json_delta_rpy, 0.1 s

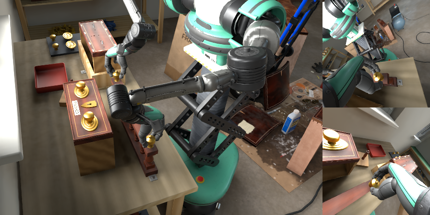R 443 -61 142, 0 1 -100, 46 -89 -1, 22, tips 15 28 124, 24 65 126, 6 64 125, -10 40 64, -21 40 57. L 507 282 140, 0 0 -100, 96 29 0, 26, tips 15 -23 124, 24 -65 125, 6 -63 126, -10 -40 66, -21 -39 59. Camera 838 775 773, -45 -61 -65, -83 55 6

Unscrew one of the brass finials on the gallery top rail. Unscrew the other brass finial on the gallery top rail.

{"right": {"position": {"x": 0.6, "y": -0.3, "z": -0.2}, "rotation": {"roll": -0.4, "pitch": -0.2, "yaw": 13.0}, "grip": 0.07, "thumb": {"thumb_x": -0.4, "thumb_y": 1.0, "thumb_z": -0.3}, "ring": {"ring_x": 0.0, "ring_y": -0.1, "ring_z": -1.0}, "little": {"little_x": 0.8, "little_y": 1.1, "little_z": -1.4}}, "left": {"position": {"x": -0.4, "y": -1.0, "z": 0.1}, "rotation": {"roll": 0.0, "pitch": 0.0, "yaw": 12.9}, "grip": 0.19, "thumb": {"thumb_x": -0.1, "thumb_y": -7.9, "thumb_z": -1.0}, "index": {"index_x": -0.9, "index_y": 5.8, "index_z": -0.9}, "middle": {"middle_x": 0.1, "middle_y": 0.8, "middle_z": -1.8}}}
